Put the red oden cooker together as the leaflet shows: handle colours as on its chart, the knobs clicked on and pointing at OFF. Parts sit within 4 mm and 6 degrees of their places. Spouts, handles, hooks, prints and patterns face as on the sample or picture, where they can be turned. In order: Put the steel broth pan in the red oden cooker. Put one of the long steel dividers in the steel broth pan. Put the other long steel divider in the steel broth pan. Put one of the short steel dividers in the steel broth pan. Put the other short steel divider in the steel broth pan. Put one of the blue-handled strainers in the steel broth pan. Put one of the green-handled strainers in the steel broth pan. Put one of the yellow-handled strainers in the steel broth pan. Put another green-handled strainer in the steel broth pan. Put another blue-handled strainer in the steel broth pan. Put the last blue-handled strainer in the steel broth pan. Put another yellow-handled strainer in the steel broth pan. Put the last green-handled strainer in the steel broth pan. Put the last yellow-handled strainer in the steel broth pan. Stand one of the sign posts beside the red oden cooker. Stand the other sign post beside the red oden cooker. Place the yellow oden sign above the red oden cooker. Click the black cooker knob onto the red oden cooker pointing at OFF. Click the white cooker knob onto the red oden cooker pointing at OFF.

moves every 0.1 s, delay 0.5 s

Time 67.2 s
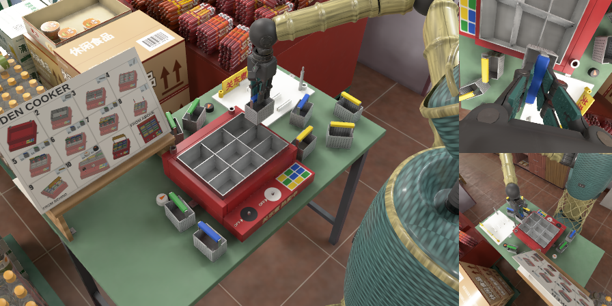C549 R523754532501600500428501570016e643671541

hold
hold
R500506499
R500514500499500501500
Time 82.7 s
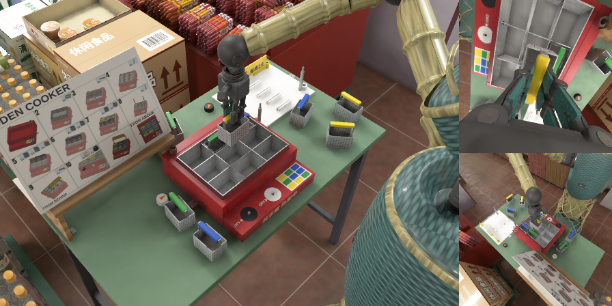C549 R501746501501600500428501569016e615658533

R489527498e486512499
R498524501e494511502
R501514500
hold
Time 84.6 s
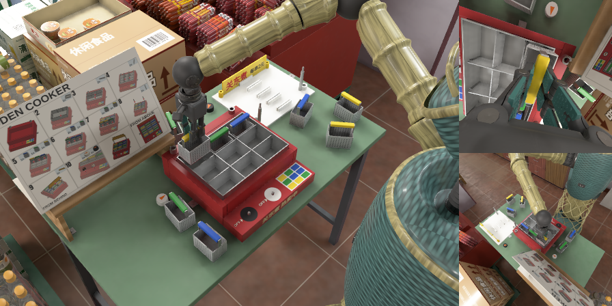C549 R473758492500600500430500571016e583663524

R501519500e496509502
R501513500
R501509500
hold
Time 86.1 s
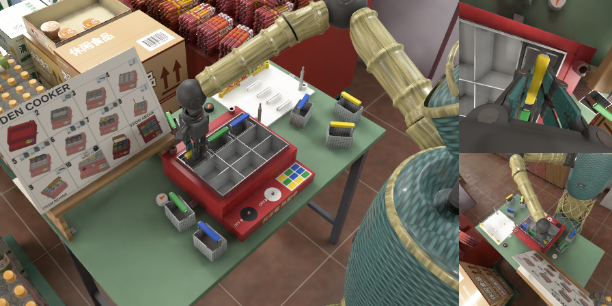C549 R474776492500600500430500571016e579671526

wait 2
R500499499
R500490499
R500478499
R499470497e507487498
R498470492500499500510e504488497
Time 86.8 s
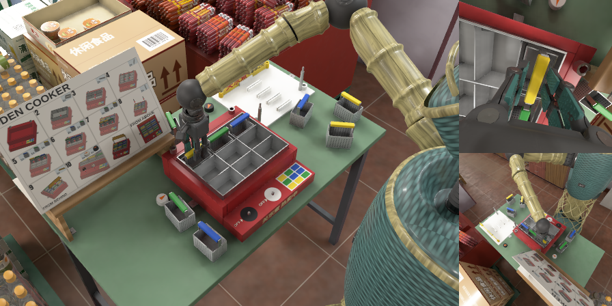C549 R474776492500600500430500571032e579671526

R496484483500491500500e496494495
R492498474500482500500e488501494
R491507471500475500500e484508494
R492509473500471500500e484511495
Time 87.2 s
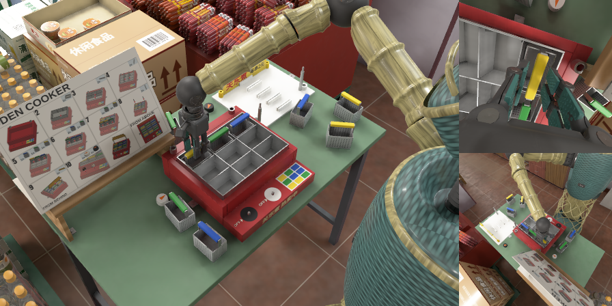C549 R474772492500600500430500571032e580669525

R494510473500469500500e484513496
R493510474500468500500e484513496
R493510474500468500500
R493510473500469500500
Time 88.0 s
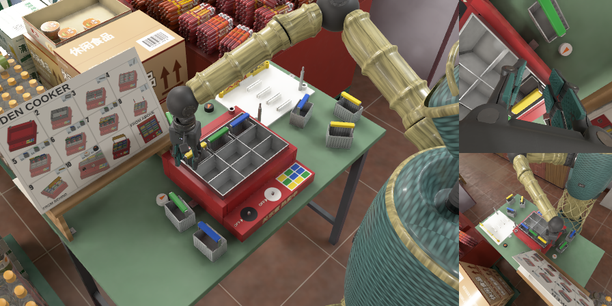C549 R469769474500600500402500519042e571671521

R493509475500476500500e485512492
R494508477499484500500e485510491
R496505485500492500500
hold
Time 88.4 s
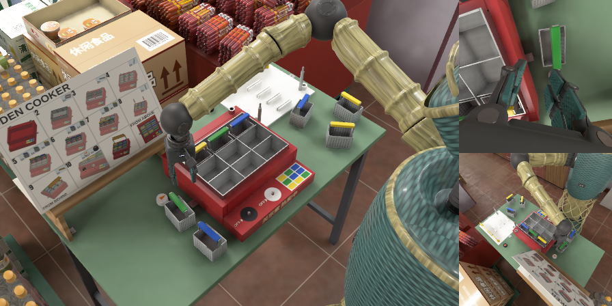C549 R466773462500600501404500472042e564676518

R500500499
hold
hold
R499508500
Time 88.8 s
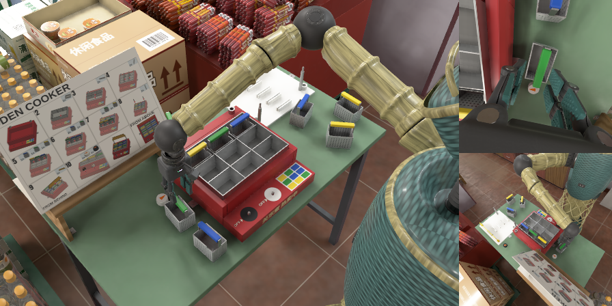C549 R463777451501600500421501439042e557680514

R499518501
R499522501
R500521500e497514502
R501514499e498512502
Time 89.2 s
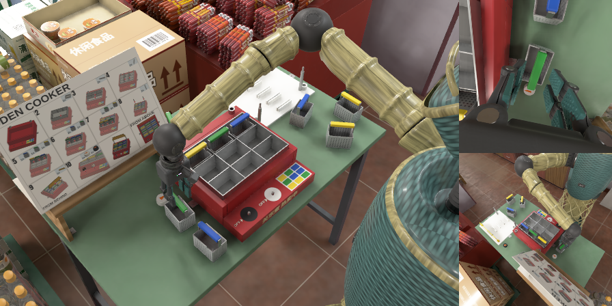C549 R462778450501600501422501437042e556681513

R500505500e500503501
hold
R500499500500501501460
R500500500500501500460
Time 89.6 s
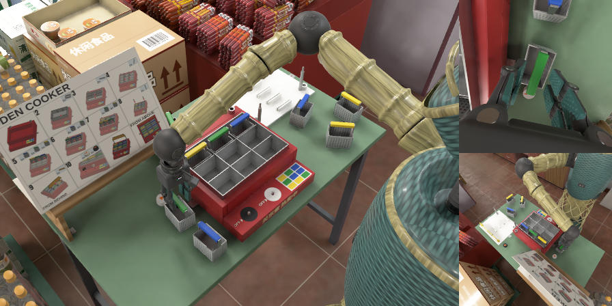C549 R462784450501600501422501437042e554683513

R500500500500500500460
R500500499500500500472
hold
hold
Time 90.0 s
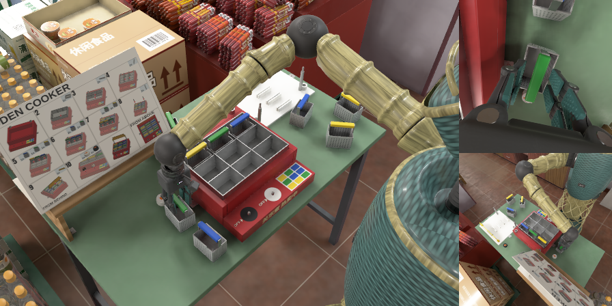C549 R462787450500600501422501437042e553686513

hold
hold
R500487500
R500472500
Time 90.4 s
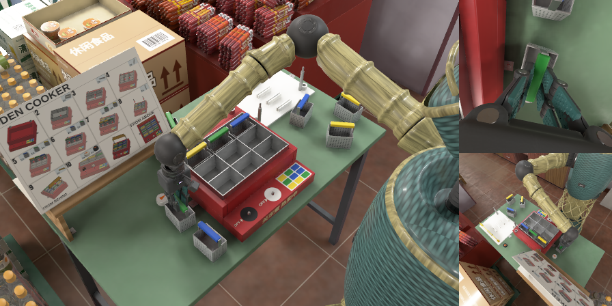C549 R462787450500600501422501438016e554686513

R500456500e510479501
R501446501e513476502
R505444506e518473504
R511449512499501500500e522475508
R515465517499511500500e524480510
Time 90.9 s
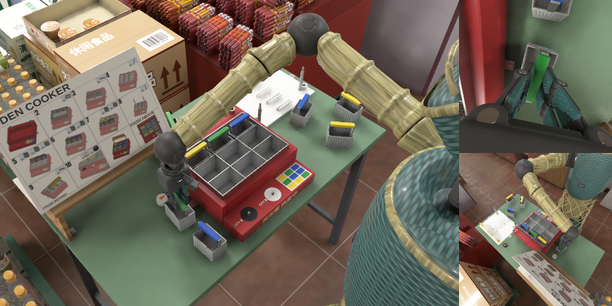C549 R462784450500600501422500438016e554685513

R516480520500522499500e522484509
R515492519500528499500e518488507
R514496517500530500500e517488506
R514500516500530500500e516489505
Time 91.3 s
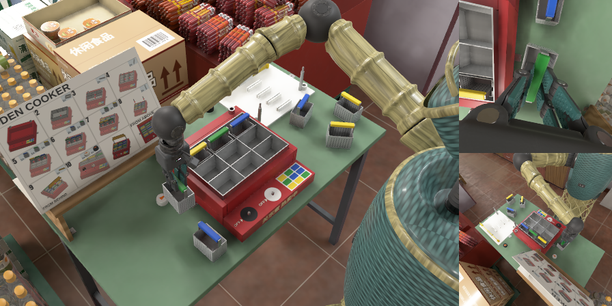C549 R463761452500600501421500438016e560674514

R514500517500531499500e516490505
R514501516500531499500e515491505
R514501516500531500500e516489504
R514502516500531500500e516490504
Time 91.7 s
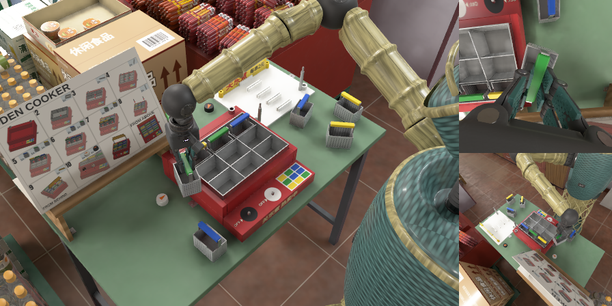C549 R470753460500600500405500467016e570666518

R514501516500531499500e515491504
R514501517500531499500e515491503
R514502517501529500500e516491503
R513502515501522500500
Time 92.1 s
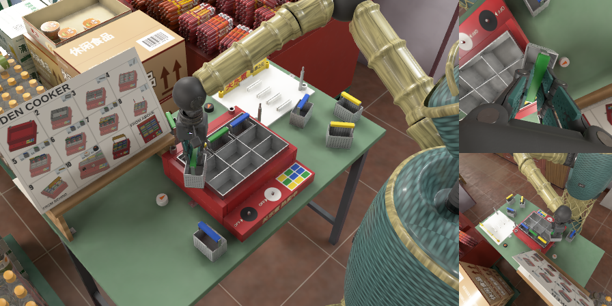C549 R477754467500600500401500514016e577662521

R512502513500513500500
R507501508500506500500
hold
hold
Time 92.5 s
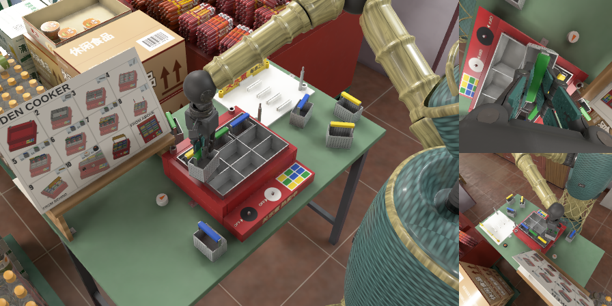C549 R483755475500600500418500558016e584658522

hold
hold
hold
R501507501
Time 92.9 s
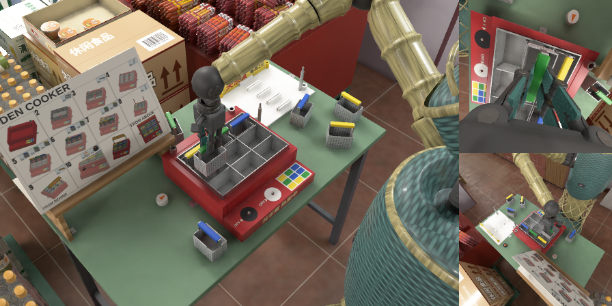C549 R487755480500600500430500571016e590656524

R501515501
R501520500e495510503
R501522500e493512503
R500525499e492512502
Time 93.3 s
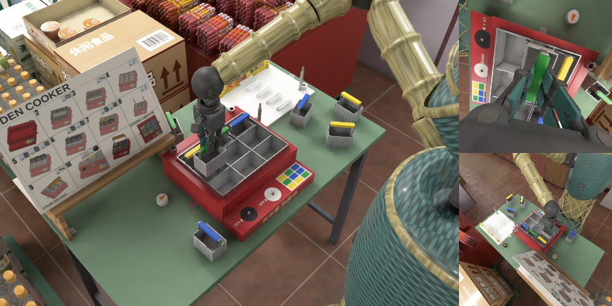C549 R487755479500600501430500571016e590655524

R499526499500500500500e490512501
R499523499e491510501
R499519499e493508501
R500514500e496507501
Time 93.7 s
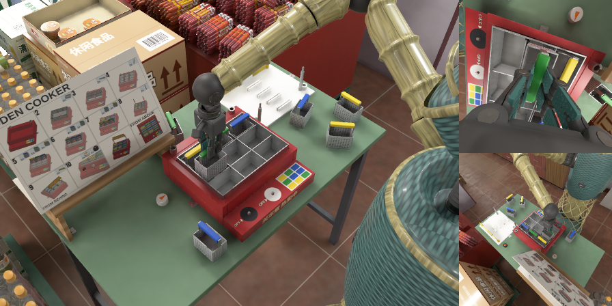C549 R487762480500600500430500571016e589658525

R501508500
R500504500
hold
hold
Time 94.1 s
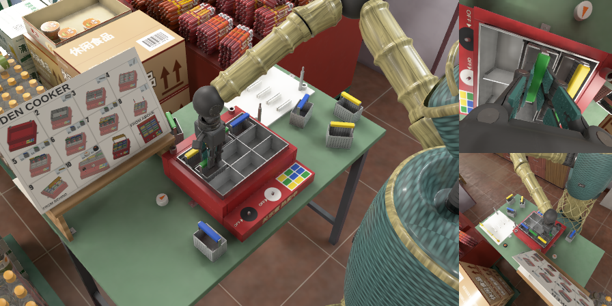C549 R487773480500600500430500571016e585663525

R500500500
hold
hold
hold
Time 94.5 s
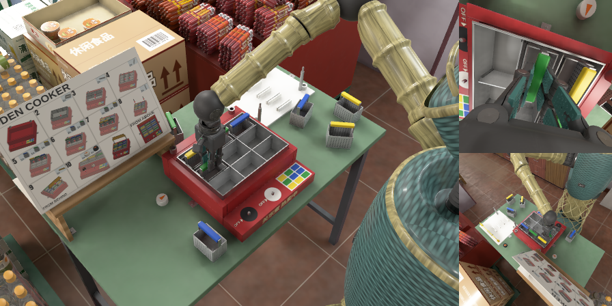C549 R487776480500600500430500571016e583665526

R500500499500500500516
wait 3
R500495500
R500483499
R500473494
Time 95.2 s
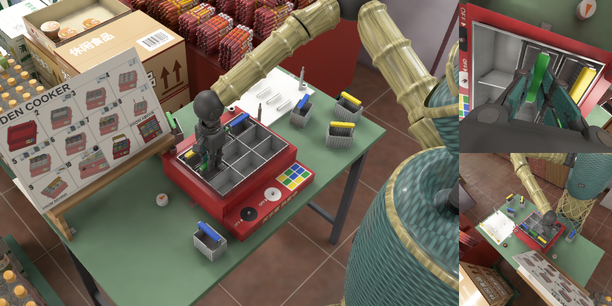C549 R487776480500600500430500571017e584665526

R500468483500501500500e503484493
R500474473500507500510e497484490
R499488466500518500500e487483484
R499502464500527499500e480484480
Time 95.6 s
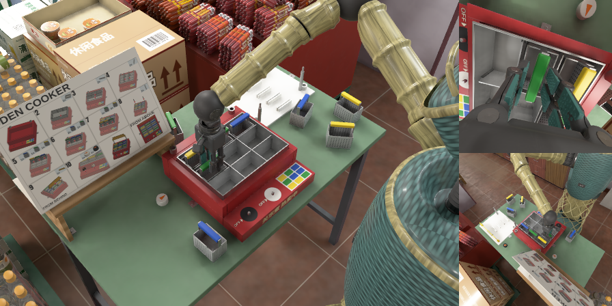C549 R487775480500600500430500571032e584664525

R499509464500531499500e478486478
R499510467500532500500e479487478
R500511468499532500500e480487477
R500510468499532500500e480486475
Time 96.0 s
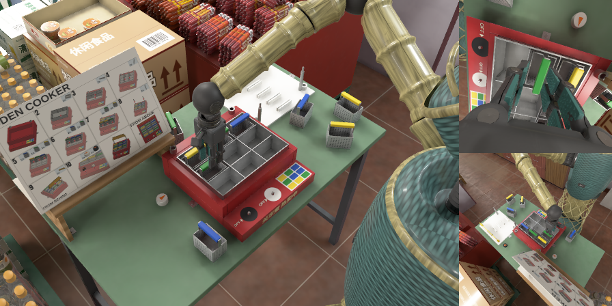C549 R487763473500600500433500574033e585657522

R499510467500532500500e479486473
R499510468500532500500e478486471
R500510468500532500500e479486470
R500510468500532500500e479486467
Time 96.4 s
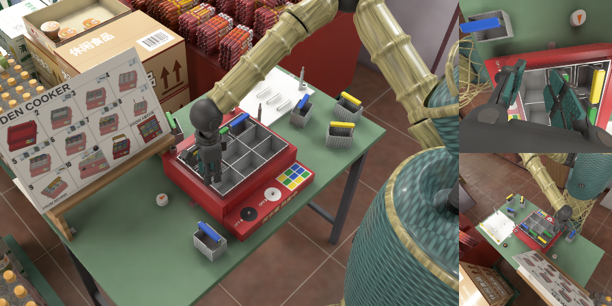C549 R487766458501600501472499596042e576651513

R500512467499533500500e478486464
R499510468500529500500e480488464
R500509471500519500500
R500507478500510500500
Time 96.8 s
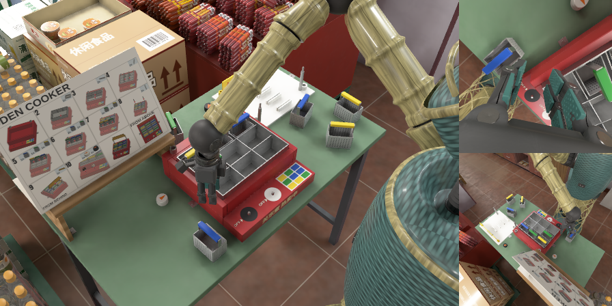C549 R486771444501600500520499598042e566644501

R500503489
hold
R500500501499500501500
hold
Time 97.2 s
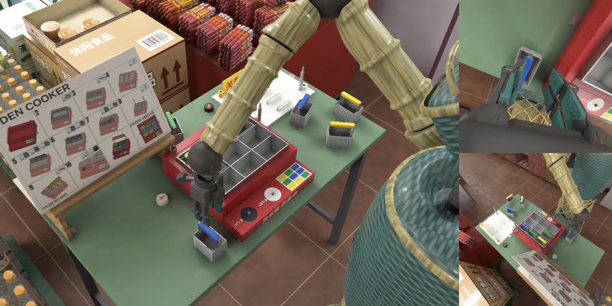C549 R486776430501600500562499578042e556638485

R500500500500500500500
R500504499
R500513499
R501522500e488511498
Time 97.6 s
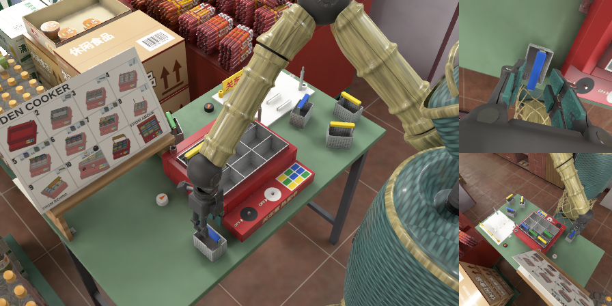C549 R486778424501600501569499572042e553637479

R501524500e487513498
R500520500
R500509499
hold
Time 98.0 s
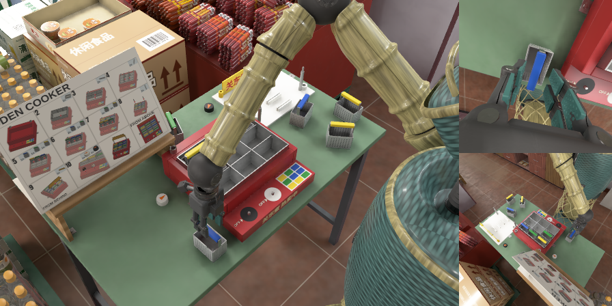C549 R486778424500600500569500572042e553638479

hold
R500500500500500500460
R500500500500500500460
R500500500500500500462
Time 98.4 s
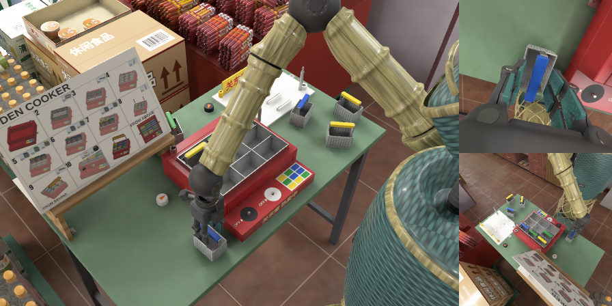C549 R486788424500600500569500572042e548642478

hold
hold
hold
hold
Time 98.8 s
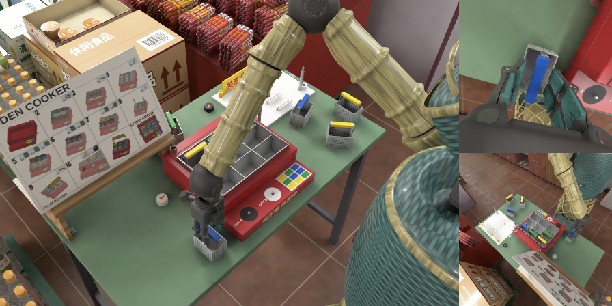C549 R486788424500600500569500572037e547642477

hold
R500486500
R500470501e517486507
R501454505e527480514
R504445511500499500500e534478519
R506447524500493500500e540483528
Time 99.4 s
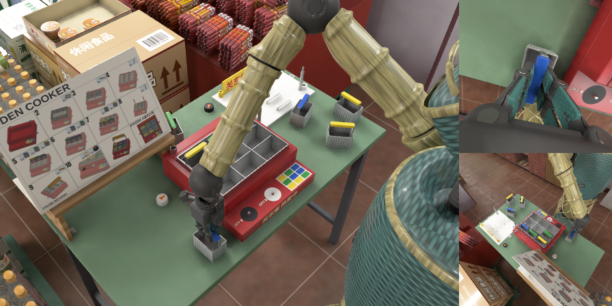C549 R486788424500600500569500572016e547642477

R509456536500486499500e542493536
R510469541500478499500e539504542
R510479542500471500500
R510485542500467500500
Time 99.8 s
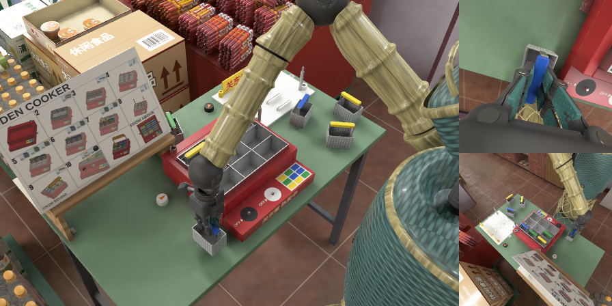C549 R487777425500600500569500572016e554637480

R510486541500467500500e532517538
R510485540501468500500e532518535
R510485541501468500500e532517531
R510486541501467499500e531517528
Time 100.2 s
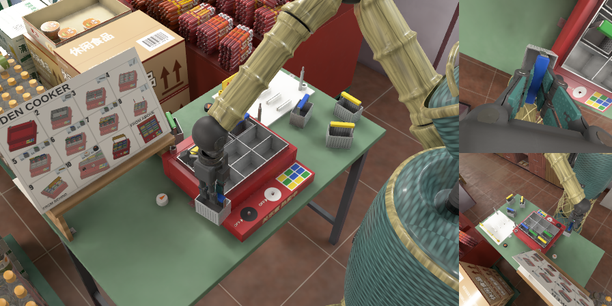C549 R490757438500600500554500584016e572633495

R510485541500467500500e532517526
R510486541500468500500e531516523
R510486541501468500500e529517521
R510490543501471500500e528517519
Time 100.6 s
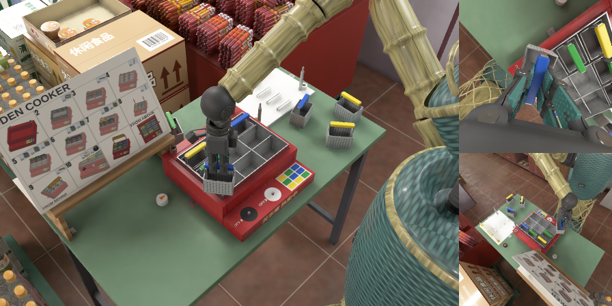C549 R494750456500600500507500600016e587640512

R510498544501477500500e527518518
R509515536500486500500
R507530526
R503534513
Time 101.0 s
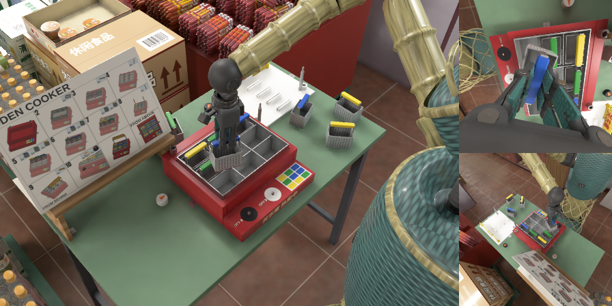C549 R499744475500600500458500591016e602647524

R500527503501500500500e495511504
R500515499
hold
hold
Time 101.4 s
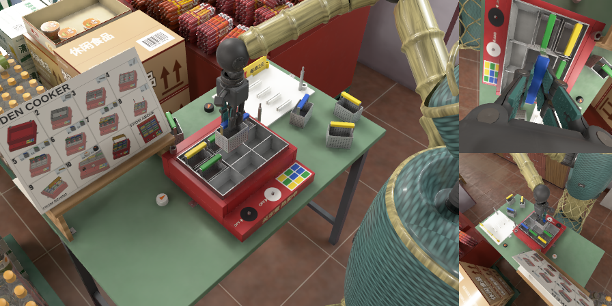C549 R503744493500600500430500572016e613656532

hold
hold
hold
hold
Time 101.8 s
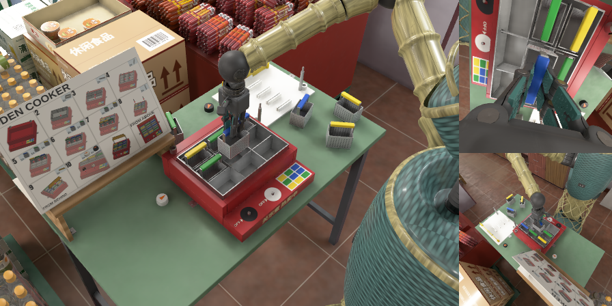C549 R504756496500600500430500571016e612661534

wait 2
R499506499
R500514499
R500520500
R500523500e495512504
R500526499
R500527500
